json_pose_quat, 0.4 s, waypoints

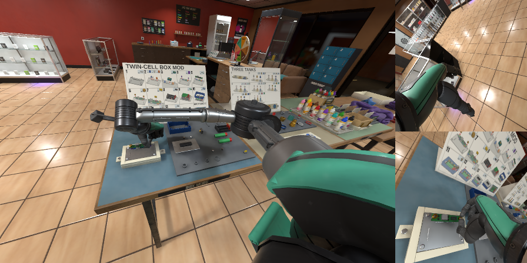R 532 -194 36, 1 -5 -100, 69 -72 5, 0, tips 15 37 106, 19 56 108, 7 45 63, -10 43 56, -22 42 50. L 478 360 297, 0 0 -100, -85 -53 0, 96, tips 15 12 123, 21 -106 124, 4 -106 125, -13 -107 122, -28 -104 102. Base. Head -40 30. Camera 132 -58 398, 58 -56 -59, -64 -76 9
{"right": {"position": [0.532, -0.194, 0.036], "rotation": [0.027, 0.928, 0.372, -0.005], "gripper": 0.000, "thumb": [0.015, 0.037, 0.106], "index": [0.019, 0.056, 0.108], "middle": [0.007, 0.045, 0.063], "ring": [-0.010, 0.043, 0.056], "little": [-0.022, 0.042, 0.050]}, "left": {"position": [0.478, 0.360, 0.297], "rotation": [0.000, 0.875, -0.484, 0.001], "gripper": 0.096, "thumb": [0.015, 0.012, 0.123], "index": [0.021, -0.106, 0.124], "middle": [0.004, -0.106, 0.125], "ring": [-0.013, -0.107, 0.122], "little": [-0.028, -0.104, 0.102]}, "base": [0.000, 0.000, 0.000], "head": [-0.704, 0.522]}

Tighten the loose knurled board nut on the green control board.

{"right": {"position": [0.532, -0.195, 0.036], "thumb": [0.017, 0.039, 0.105], "index": [0.019, 0.054, 0.107], "middle": [0.007, 0.045, 0.064], "ring": [-0.010, 0.042, 0.057]}, "left": {"position": [0.477, 0.359, 0.298]}}
